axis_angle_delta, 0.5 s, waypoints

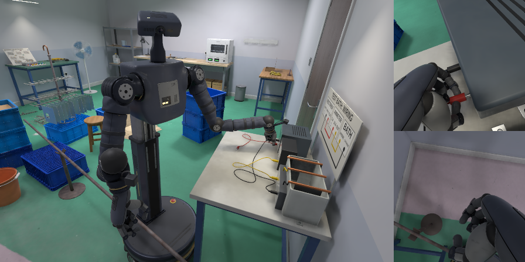R 429 -406 160, 31 55 -77, 8 -83 -56, 11, tips 17 29 106, 17 65 108, 7 43 74, -10 41 66, -21 39 60. L 473 610 34, 38 -1 -92, 38 -91 17, 0, tips 11 -36 104, 19 -57 107, 6 -45 63, -10 -43 56, -22 -41 51. Base. Camera 818 -644 699, -57 69 -44, 76 65 4

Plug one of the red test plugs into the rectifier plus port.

right position: 0.4 0.2 -0.1; rotation: -0.51 0.86 0.02 0.3; gripper: 1.1; thumb: 0.0 0.0 0.0; index: 0.0 0.0 0.0; middle: 0.0 0.0 0.0; ring: 0.0 0.0 0.0; little: 0.0 0.0 0.0
left position: 0.1 0.0 -0.1; rotation: -0.02 -0.54 -0.84 0.7; thumb: 0.1 -0.3 -0.1; index: 0.0 0.3 -0.2; middle: 0.0 0.0 0.0; ring: 0.0 0.0 0.0; little: 0.0 0.0 0.0
base: 0.1 0.0 -0.1
